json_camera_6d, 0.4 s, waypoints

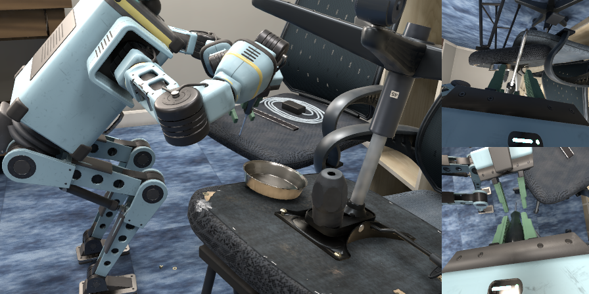R 79 -121 1337, -18 54 82, 94 -14 30, 26. L 64 -86 1401, 28 81 -51, 94 -14 31, 40. Camera 1227, 1 -90 -44
{"right": {"position": [0.079, -0.121, 1.337], "rotation": [-0.279, -0.829, 0.484, 0.944, -0.144, 0.298], "gripper": 0.026}, "left": {"position": [0.064, -0.086, 1.401], "rotation": [-0.180, 0.565, 0.805, 0.942, -0.138, 0.307], "gripper": 0.040}}

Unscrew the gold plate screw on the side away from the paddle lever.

{"right": {"position": [0.079, -0.121, 1.337], "rotation": [-0.279, -0.830, 0.484, 0.944, -0.144, 0.298], "gripper": 0.000}, "left": {"position": [0.067, -0.075, 1.394], "rotation": [-0.179, 0.568, 0.804, 0.941, -0.138, 0.308], "gripper": 0.040}}
